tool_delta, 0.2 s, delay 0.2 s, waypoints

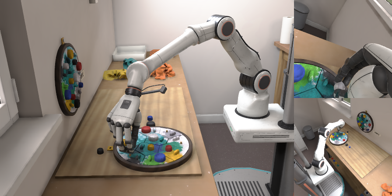R -89 602 1008, -1 100 -3, -43 -4 -90, 15, tips 21 46 176, 34 80 177, 9 83 177, -15 61 80, -31 59 73. Base. Camera 679, -2 37 93, 100 4 0

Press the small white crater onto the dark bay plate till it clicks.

R499500503501500502486t502516495i498492497m500491496r500501500l501499500 B500500500
